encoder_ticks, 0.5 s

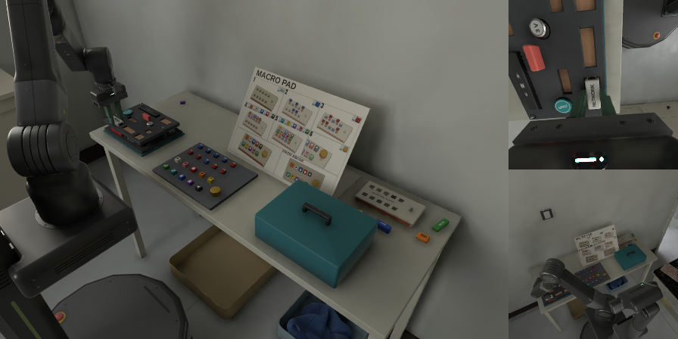R joints -54 47 93 0 40 143, 392 343 69, 0 0 -100, -100 -2 0, 24. Torso joints 450. Base. Camera -122 -829 759, 57 54 -62, 68 -73 -1
1437,2580,3109,2047,2503,3674,24,450,0,0,2048

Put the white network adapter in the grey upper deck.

1436,2580,3110,2047,2500,3675,39,450,0,0,2048
